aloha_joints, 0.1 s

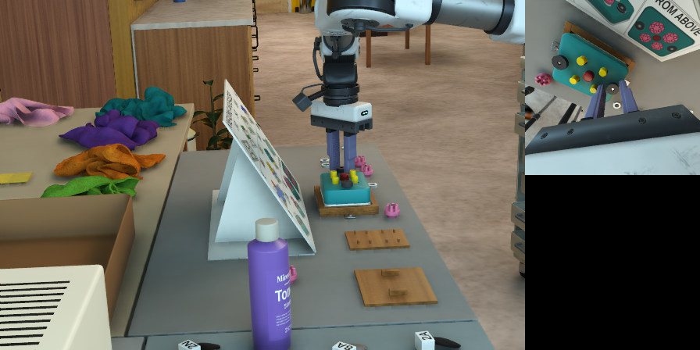R joints -5 103 106 118 85 70 -139, 511 -333 60, 0 0 -100, 48 -87 -1, 26. Torso joints 577. Base. Camera 1008 1079 497, -23 -93 -29, -97 25 -4
[-0.086, 1.804, 1.850, 2.052, 1.480, 1.222, -2.422, 0.23, 0.577, 0.000, 0.000, 0.000]

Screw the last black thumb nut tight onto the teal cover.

[-0.080, 1.818, 1.861, 2.053, 1.473, 1.210, -2.779, 0.09, 0.577, 0.000, 0.000, 0.000]
